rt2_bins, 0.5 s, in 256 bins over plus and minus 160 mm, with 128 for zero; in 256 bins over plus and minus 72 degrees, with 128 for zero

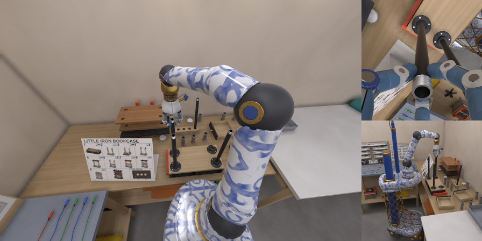R 454 143 1153, -1 1 -100, -100 -8 1, 14, tips 0 -15 145, 13 8 145, -13 8 145. Base. Head -6 46. Camera 21 143 1609, 69 -7 -72, -10 -100 0

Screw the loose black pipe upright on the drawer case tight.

0 128 128 128 127 128 24 210 128 128 128 128 128 128 128 128 128 128 128 128 128 128
